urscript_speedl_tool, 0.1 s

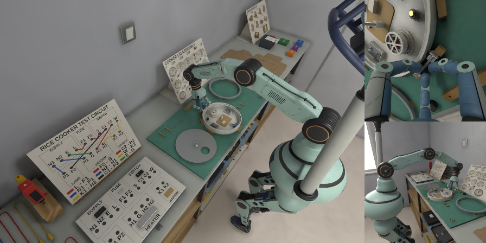R 170 927 970, 37 92 -13, -76 38 52, 14, tips 0 -15 133, 13 7 133, -13 7 133. Base. Camera 967, 3 74 67, 100 -4 0

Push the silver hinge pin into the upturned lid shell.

speedl(in_tool([-0.001, -0.008, -0.023, -0.05, 0.03, -0.23]), a=5)
rq_move(244)
set_thumb([0.000, 0.015, -0.010])
set_index([-0.016, -0.005, -0.010])
set_middle([0.016, -0.005, -0.010])
set_base([0.000, 0.000, 0.00])
